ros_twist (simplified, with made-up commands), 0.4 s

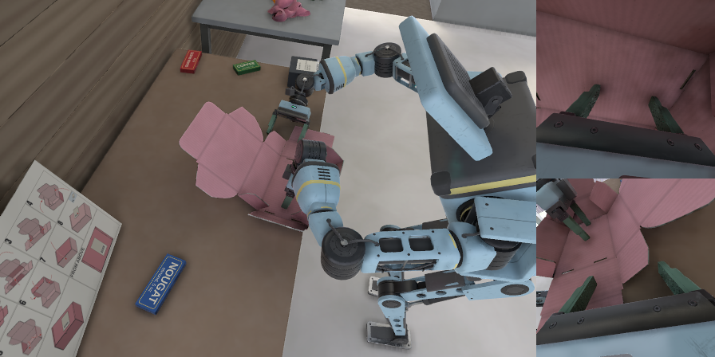R 613 -205 806, 17 86 -48, 97 -22 -5, 108. L 551 41 796, 18 -2 -98, 12 99 0, 86. Base. Camera 525 801 1762, 8 -64 -77, -98 -20 6

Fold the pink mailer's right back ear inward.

right_twist: {linear: {x: -0.119, y: 0.064, z: 0.032}, angular: {x: 0.36, y: -0.17, z: 0.06}}
right_gripper: {position: 0.108}
left_twist: {linear: {x: 0.000, y: 0.000, z: 0.000}, angular: {x: 0.00, y: 0.00, z: 0.00}}
left_gripper: {position: 0.086}
cmd_vel: {linear: {x: 0.000, y: 0.000}, angular: {z: 0.000}}
